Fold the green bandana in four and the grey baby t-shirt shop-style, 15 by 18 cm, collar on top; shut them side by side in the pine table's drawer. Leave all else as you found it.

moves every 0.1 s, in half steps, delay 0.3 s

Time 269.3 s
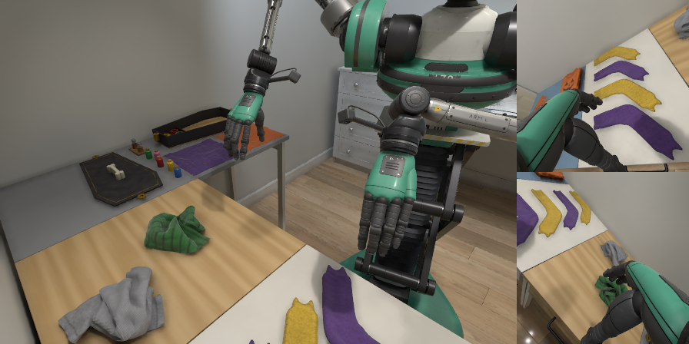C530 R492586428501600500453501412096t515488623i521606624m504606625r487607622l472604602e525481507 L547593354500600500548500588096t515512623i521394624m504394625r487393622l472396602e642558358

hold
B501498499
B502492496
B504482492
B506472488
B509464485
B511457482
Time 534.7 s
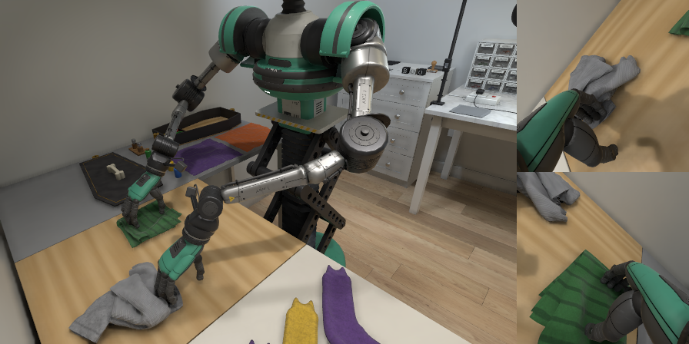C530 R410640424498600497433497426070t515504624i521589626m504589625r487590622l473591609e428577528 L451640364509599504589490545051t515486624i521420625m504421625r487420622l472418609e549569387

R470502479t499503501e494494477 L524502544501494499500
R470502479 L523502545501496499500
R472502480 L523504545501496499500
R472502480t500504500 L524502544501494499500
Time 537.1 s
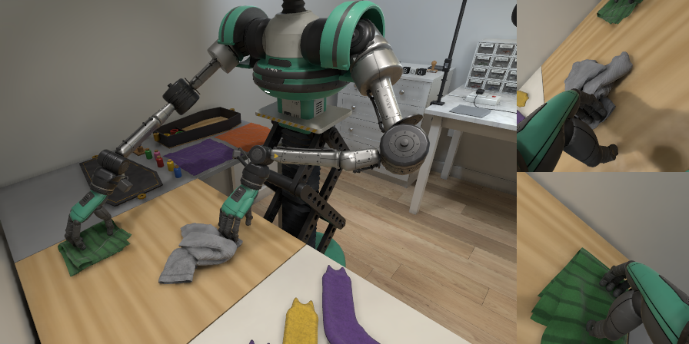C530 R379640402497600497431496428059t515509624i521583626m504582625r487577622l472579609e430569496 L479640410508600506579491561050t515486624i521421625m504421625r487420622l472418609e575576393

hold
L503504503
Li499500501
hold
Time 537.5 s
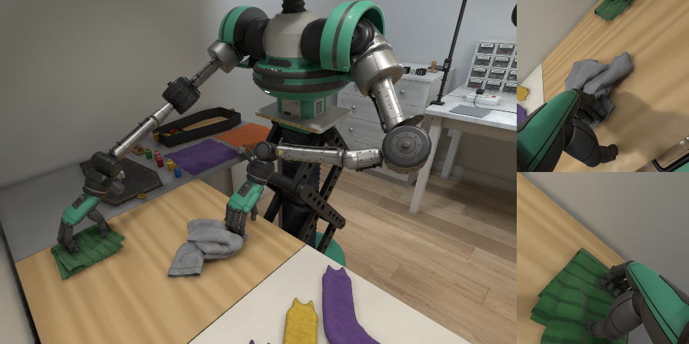C530 R376640400497600497431496428059t515509624i521583626m504582625r487577622l472579609e432566490 L482640415507600506577491562050t515486624i521421625m504421625r487420622l472418609e577577394

hold
hold
Lm501500500
hold
Li500500499
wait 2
Li501500500
hold
Lm500499501
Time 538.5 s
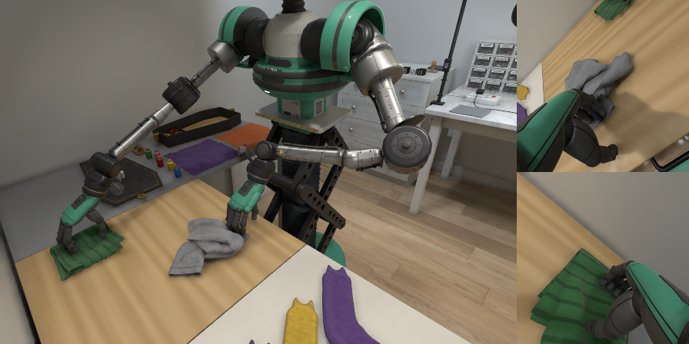C530 R376640399497600497431496428059t515509624i521583626m504582625r487577622l472579609e432566489 L483640415507600506577490563050t515486624i521421625m504421625r487420622l472418609e577577394

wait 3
Lm499499501
hold
Li500501501
hold
hold
Lm500499500
Li499500500
hold
hold
R500500500t500501500r500501500l500501500 Li500500499
R500498500t500499500i500502500m500503500r500505500l500506501
R500494500499502501500t500498500i500504500m500505500r500509500l501507500
R500488500t500497500i500504500r500509500l500507499
R501480501497500503500l500505499 Lm500498500
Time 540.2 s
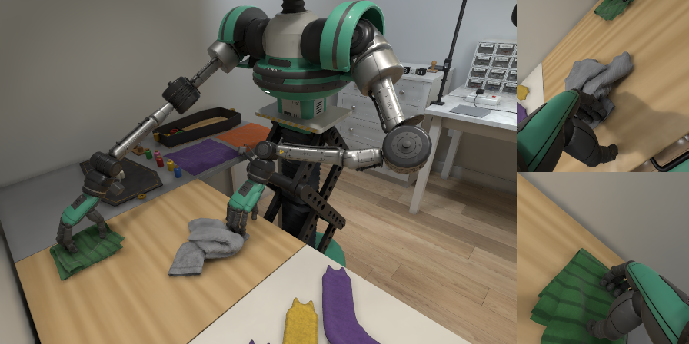C530 R376640399497600497431496428059t515509624i521583626m504582625r487578622l472580609e432566489 L483640415507600506577490563050t515486624i521421625m504421625r487420622l472418609e577577394

R501474501t500502500i500499500m500499500r500499500l500501500
R508470503496492504500t500509500i500493500m500493500r500492500l500492500 Lm500498501
R518464498492484506500t500512500i500489500m500488500r500488500l500488500 Li500500501
R534458500490478507500t500501500i500500499m500499500r500495500l500496500e473504561
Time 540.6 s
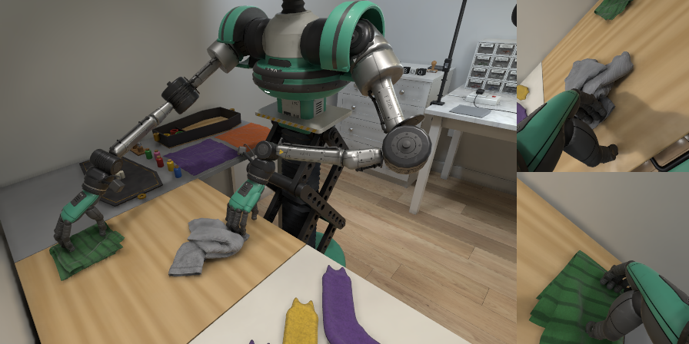C530 R376637399496600495431494428065t515506624i521587626m504587625r487587622l472590609e431567492 L483640415508600506577490563050t515486624i521421625m504421625r487420622l472418609e577577394

R551452497489476509500t500506500i500498500m500499500r500496500l500497500
R564454493489474509500t500501500i500496500m500496500r500497500l500497500
R568460488489474506500t500504500r500496500l500496500 Li501500500
R564470481489474506500t500508500i500491500m500490500r500495500l500496500
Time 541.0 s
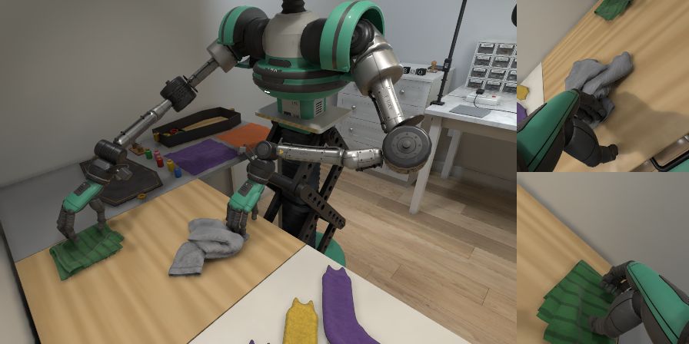C530 R380629399492599489439487422051t515514624i521581625m504580625r487578622l472580609e427568501 L483640415507600506577490563050t515486624i521421626m504421625r487420622l472418609e577577394

R559482477490476504500t500504500i500495500m500495500r500494500l500496500
R561494473493480504500t500504500i500495500m500495500r500494500l500496500 L500504500
R561498470493484501500t500504500i500496500m500497500l500496500
R563502467493484501500t500504499i500498499m500499499l500497500
